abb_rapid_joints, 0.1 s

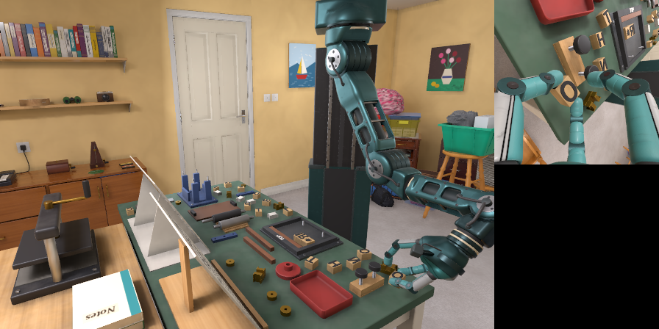R joints -40 25 66 -40 -101 -157, 388 123 82, -40 -63 -66, -91 18 38, 36, tips 0 -28 153, 21 12 152, -23 13 153. Torso joints 792. Base. Camera 1089 -46 526, -93 -26 -26, -26 97 -3
MoveAbsJ [-40.0,25.2,65.7,-40.2,-100.7,-157.4], vmax, fine, tool0;
g_MoveTo 35.7;
Set_thumb [0.0,-27.9,152.6];
Set_index [20.6,11.9,152.0];
Set_middle [-23.2,13.4,152.7];
Set_torso [792.0];
Set_base [0.0,0.0,0.0];

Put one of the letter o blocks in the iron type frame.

MoveAbsJ [-48.5,24.1,70.7,-38.9,-104.5,-158.6], vmax, fine, tool0;
g_MoveTo 19.7;
Set_thumb [0.0,-24.8,151.7];
Set_index [18.9,11.3,151.4];
Set_middle [-19.2,11.4,151.7];
Set_base [-0.1,0.0,0.0];
